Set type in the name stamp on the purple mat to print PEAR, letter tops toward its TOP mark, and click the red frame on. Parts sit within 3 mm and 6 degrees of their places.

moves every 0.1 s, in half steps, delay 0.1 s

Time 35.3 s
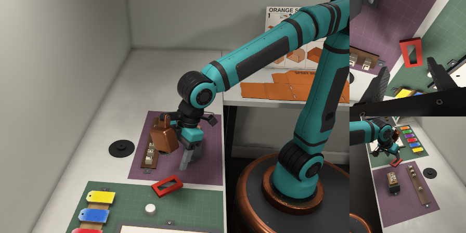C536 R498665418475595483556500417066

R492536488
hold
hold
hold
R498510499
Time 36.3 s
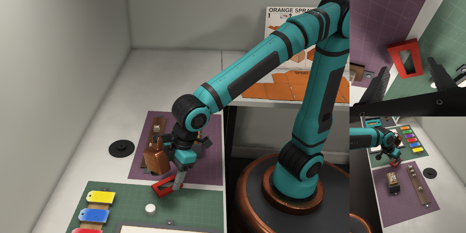C536 R494678413473595484552500414066

R497516497
hold
hold
R502498501500500500470
hold
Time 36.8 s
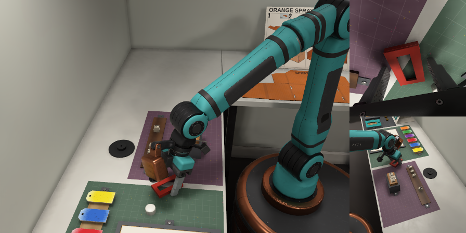C536 R493682412473595484552500414066

hold
hold
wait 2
R506476502
R509450505
R512414507
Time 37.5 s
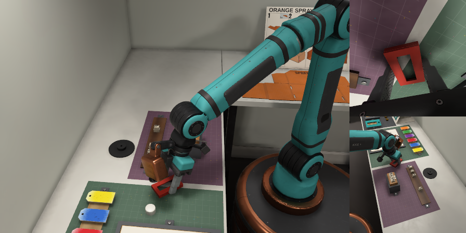C536 R493682412473595484552500414048

R514390511500498500500
R521378522500492500500
R526378534500484500500
R533406551500472500500
R536440562500462500500
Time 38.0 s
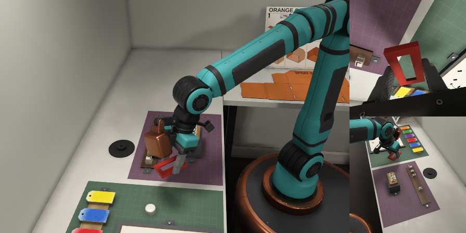C536 R496661416474595483555500416048

R537472569500456500500
R535490571500454500500
R535496572502454499500
R535498571502454499500
R536498572502454499500
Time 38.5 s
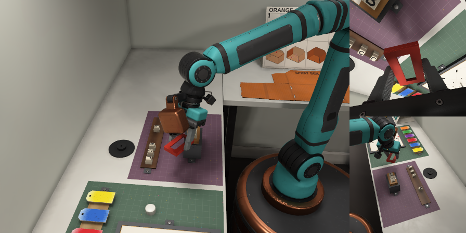C536 R503654429480595475577500437048

R537498571502452499500
R536498572502452499500
R536498570502454499500
R536500571500454500500
R534506566500458498500
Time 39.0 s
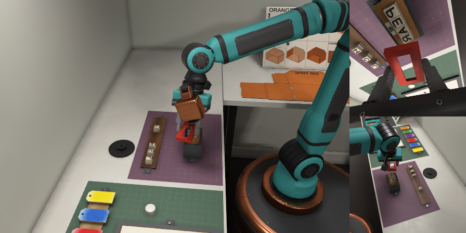C536 R510654444489595470594500466048

R525520551502468498500
R516532531502480498500
R506530514
hold
hold
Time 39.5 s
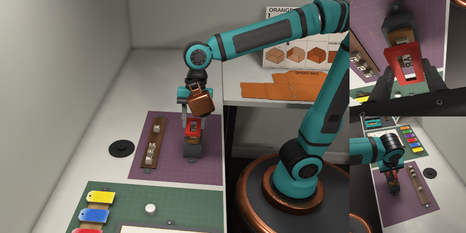C536 R515658453497595469599499487048

hold
hold
R504504506500500502500
R506512512
R506520514500500504500
R504522508
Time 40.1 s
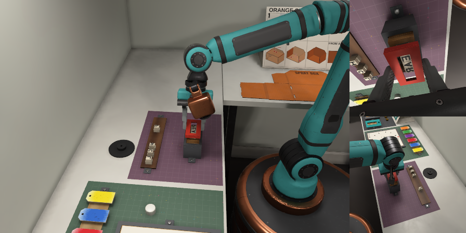C536 R515660454496595469599500487048

R504524504
R502522500500500500500
R502514500
hold
hold
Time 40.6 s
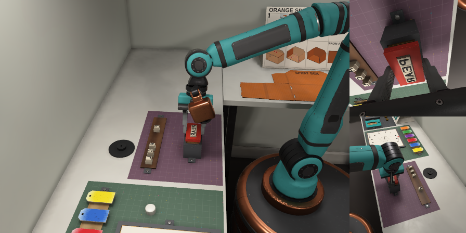C536 R515665455495595469599501487048

hold
R502504500
R502512500
R502518500
R502522500
R502522500
hold
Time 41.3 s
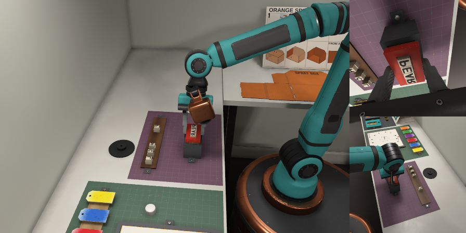C536 R515665455495595468599501487048

hold
R504514500
R504506500
R502500500
R502494500
R502492500
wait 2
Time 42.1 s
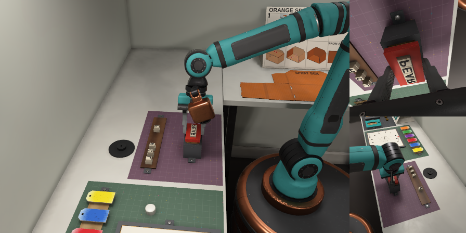C536 R515665455495595469599501487048

hold
hold
R502500500
R502502500
hold
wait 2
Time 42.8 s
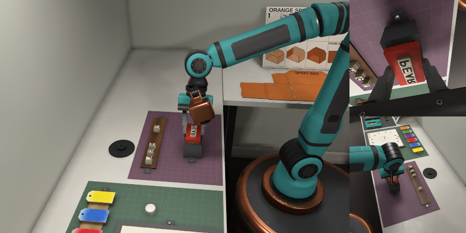C536 R515665455495595469599501487048

R502498500500500500518
hold
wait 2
R502496500
R504478502
R504456504
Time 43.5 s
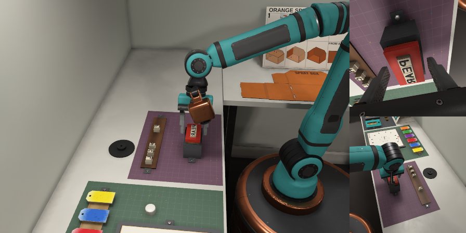C536 R515665455496595469599501487066

R506432520
R506420534
R507426542
R505442538
R506466524
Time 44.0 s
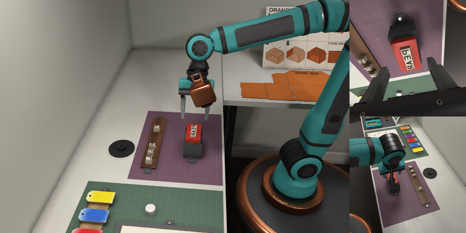C536 R516652460495595468599501488066

hold
hold
hold
hold
hold
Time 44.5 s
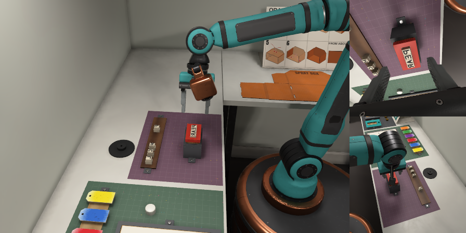C536 R516649463495595469599501487066

hold
hold
hold
hold
hold
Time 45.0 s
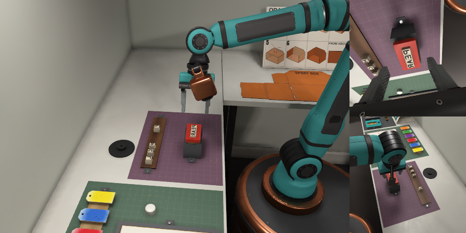C536 R516649463495595469599501487066

done
